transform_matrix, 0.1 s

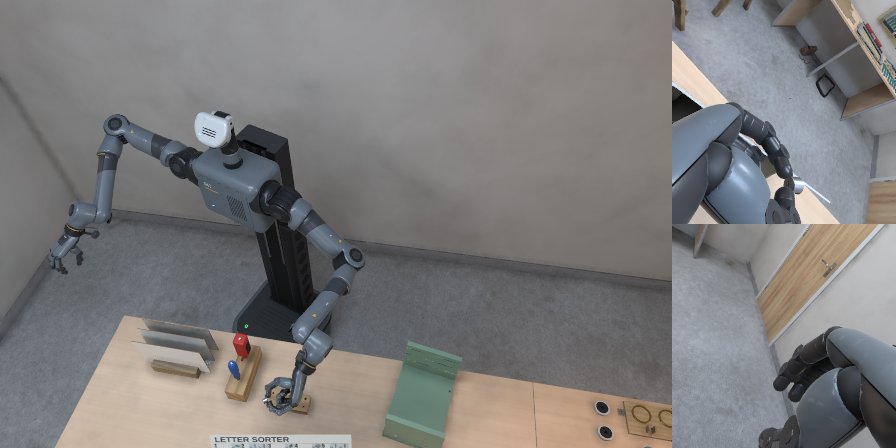R 560 -417 337, 13 -4 -99, 96 -25 14, 36, tips 17 20 124, 26 73 125, 6 73 124, -15 73 121. L 606 504 358, 65 -72 -25, -54 -67 51, 2, tips 17 -31 109, 25 -55 110, 6 -45 66, -13 -42 58. Base. Camera 930 990 1778, -54 -35 -77, -51 86 -4
right matrix: 0.257 0.957 0.132 0.560 0.966 -0.255 -0.036 -0.417 -0.001 0.136 -0.991 0.337; gripper: 0.036; thumb: 0.017 0.020 0.124; index: 0.026 0.073 0.125; middle: 0.006 0.073 0.124; ring: -0.015 0.073 0.121
left matrix: 0.535 -0.539 0.651 0.606 0.195 -0.670 -0.716 0.504 0.822 0.510 -0.254 0.358; gripper: 0.002; thumb: 0.017 -0.031 0.109; index: 0.025 -0.055 0.110; middle: 0.006 -0.045 0.066; ring: -0.013 -0.042 0.058
base: 0.000 0.000 0.000

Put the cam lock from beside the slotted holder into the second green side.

right matrix: 0.257 0.957 0.133 0.560 0.966 -0.255 -0.036 -0.417 0.000 0.138 -0.990 0.337
left matrix: 0.535 -0.539 0.651 0.606 0.195 -0.671 -0.715 0.504 0.822 0.510 -0.254 0.358; gripper: 0.000; thumb: 0.019 -0.037 0.106; index: 0.025 -0.050 0.108; middle: 0.006 -0.045 0.065; ring: -0.014 -0.042 0.058
base: 0.000 0.000 0.129
